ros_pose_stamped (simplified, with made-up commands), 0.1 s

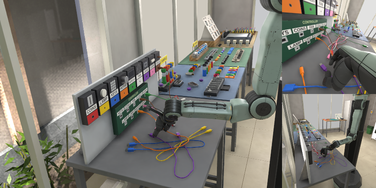R 451 -324 886, 36 -27 -90, -59 -80 1, 12, tips 23 34 129, 24 78 131, 8 53 89, -13 48 80. Base. Camera 831 767 1550, -26 -89 -36, -95 31 -8
pose: {position: {x: 0.4512, y: -0.3245, z: 0.8859}, orientation: {x: 0.925, y: -0.304, z: 0.217, w: 0.074}}
gripper: {position: 0.0123}
thumb: {thumb_x: 0.0225, thumb_y: 0.0340, thumb_z: 0.1287}
index: {index_x: 0.0236, index_y: 0.0784, index_z: 0.1309}
middle: {middle_x: 0.0083, middle_y: 0.0525, middle_z: 0.0891}
ring: {ring_x: -0.0135, ring_y: 0.0484, ring_z: 0.0797}
base: {forward: 0.0000, left: 0.0000, turn_left: 0.000}

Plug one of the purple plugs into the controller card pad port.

pose: {position: {x: 0.4491, y: -0.3213, z: 0.8816}, orientation: {x: 0.867, y: -0.437, z: 0.212, w: 0.108}}
gripper: {position: 0.0130}
thumb: {thumb_x: 0.0226, thumb_y: 0.0332, thumb_z: 0.1287}
index: {index_x: 0.0235, index_y: 0.0789, index_z: 0.1310}
middle: {middle_x: 0.0083, middle_y: 0.0527, middle_z: 0.0890}
ring: {ring_x: -0.0135, ring_y: 0.0485, ring_z: 0.0795}
